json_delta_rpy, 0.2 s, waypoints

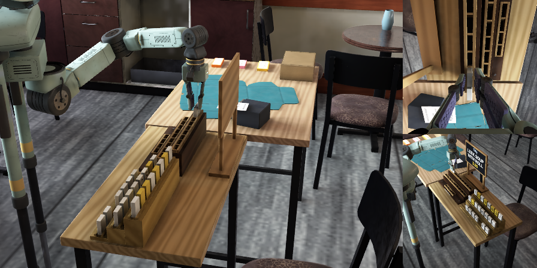R 730 3 141, 0 0 -100, -91 40 0, 19. Base. Camera 438 -1716 852, 16 89 -43, 98 -18 0

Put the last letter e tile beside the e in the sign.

{"arm": {"position": {"x": -11.6, "y": -18.3, "z": 20.5}, "rotation": {"roll": 0.0, "pitch": 0.0, "yaw": -0.1}}}
